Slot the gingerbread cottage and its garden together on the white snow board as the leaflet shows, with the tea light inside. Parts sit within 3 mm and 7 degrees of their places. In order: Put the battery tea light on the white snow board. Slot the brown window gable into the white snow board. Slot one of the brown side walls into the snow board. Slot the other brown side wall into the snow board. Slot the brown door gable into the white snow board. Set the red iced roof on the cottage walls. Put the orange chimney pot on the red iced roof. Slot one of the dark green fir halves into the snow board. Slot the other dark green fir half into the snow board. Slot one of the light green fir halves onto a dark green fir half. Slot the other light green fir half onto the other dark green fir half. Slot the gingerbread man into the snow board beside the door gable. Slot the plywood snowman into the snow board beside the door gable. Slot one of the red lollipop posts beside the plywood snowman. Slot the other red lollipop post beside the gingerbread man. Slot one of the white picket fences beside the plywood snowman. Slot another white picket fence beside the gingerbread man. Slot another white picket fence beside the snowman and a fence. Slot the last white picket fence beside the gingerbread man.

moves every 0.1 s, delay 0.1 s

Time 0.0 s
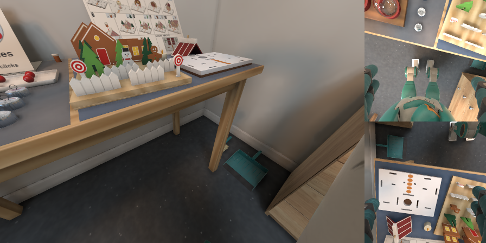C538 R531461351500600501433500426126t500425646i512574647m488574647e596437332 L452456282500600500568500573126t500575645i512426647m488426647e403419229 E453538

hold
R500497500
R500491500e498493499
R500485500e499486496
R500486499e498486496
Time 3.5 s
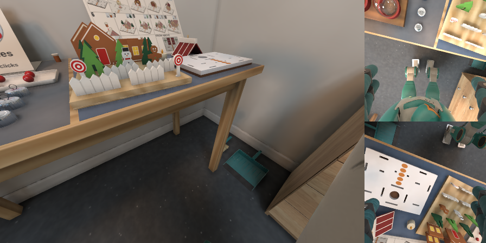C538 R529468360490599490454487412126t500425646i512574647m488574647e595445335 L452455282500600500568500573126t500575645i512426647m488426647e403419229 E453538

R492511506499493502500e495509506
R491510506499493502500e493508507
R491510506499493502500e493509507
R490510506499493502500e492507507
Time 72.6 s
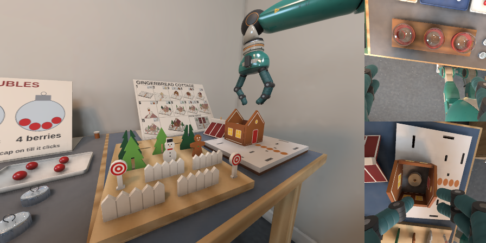C510 R559501356505600496565494424031t500475646i512524647m488524646e609446307 L396468236500600500583500556126t500575645i512426647m488426647e378443171 E466510

R494501516501482500500
R494501516501482501500
R495501516501482501500
R495501516501482501500
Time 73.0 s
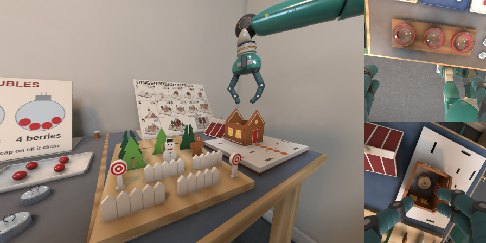C510 R556500363505600498583495445031t500475646i512524647m488524646e606447312 L396468236500600500583500556126t500575645i512426647m488426647e378443171 E466510

R495501516500482501500
R495500516500482501500
R494501515501482501500
R495501515501482501500
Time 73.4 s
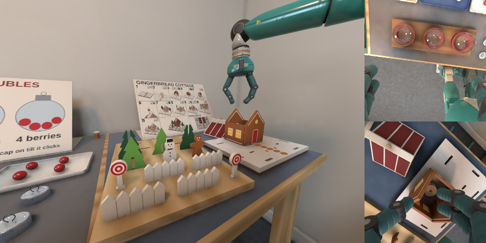C510 R554500370504600500595496469031t500475646i512524647m488524646e602449316 L396468236500600500583500556126t500575645i512426647m488426647e378443171 E466510

R495501516500482501500
R495501516500482501500
R494501516500481501500
R494500516500481501500
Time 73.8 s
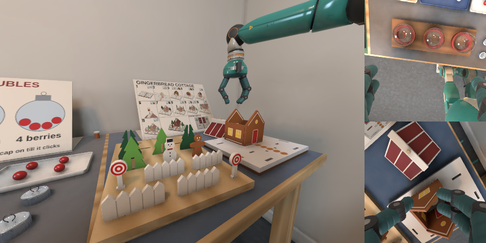C510 R552501377502600501600498496031t500475646i512524647m488524646e598450320 L396468236500600500583500556126t500575645i512426647m488426647e378443171 E466510

R495500516501482501500e490499507
R495501516501482502500
R495501516500482502500
R495503516499482501500
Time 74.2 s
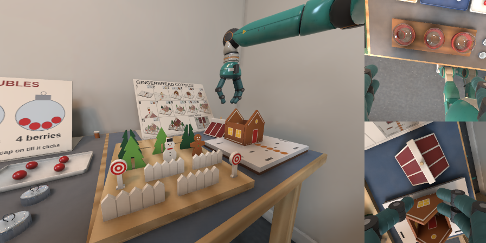C510 R549501384500600501597499524031t500475646i512524647m488524646e594450324 L396468236500600500583500556126t500575645i512426647m488426647e378443171 E466510

R495505515500482500500
R495508515500483500500
R496512513500485501500
R496516511500488501500
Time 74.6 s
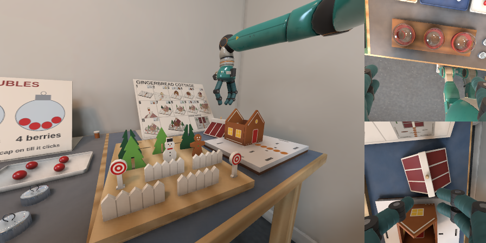C510 R547503391500600500587500549031t500475646i512524647m488524646e588452328 L396468236500600500583500556126t500575645i512426647m488426647e378443171 E466510

R497519508500492501500
R498520505500495500500
R500516502500497500500
R500512500
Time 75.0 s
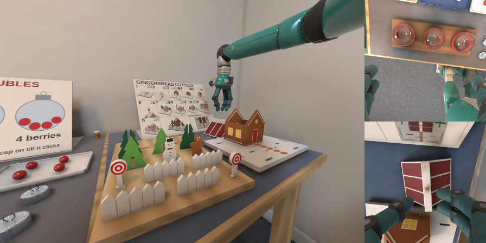C510 R546511394499600500580501560031t500475646i512524647m488524646e585455331 L396468236500600500583500556126t500575645i512426647m488426647e378443171 E466510

R500506500
R500502500
hold
hold
R501506500
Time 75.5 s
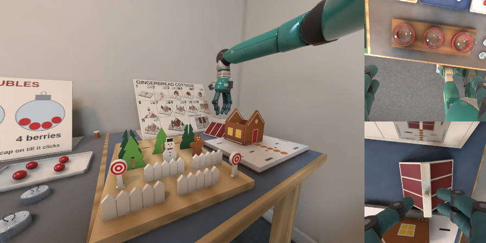C510 R546514394499600500579501561031t500475646i512524647m488524646e585455331 L396468236500600500583500556126t500575645i512426647m488426647e378443171 E466510

R501513500
R501518500
R500519500
R500517500
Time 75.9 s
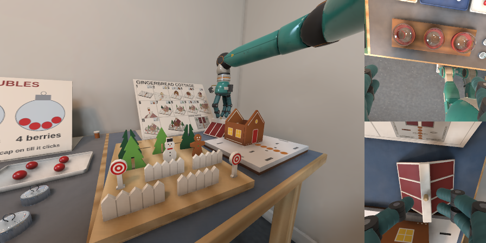C510 R546518394499600500579501561031t500475646i512524647m488524646e585457331 L396468236500600500583500556126t500575645i512426647m488426647e378443171 E466510

R500512500
R500506500
hold
hold
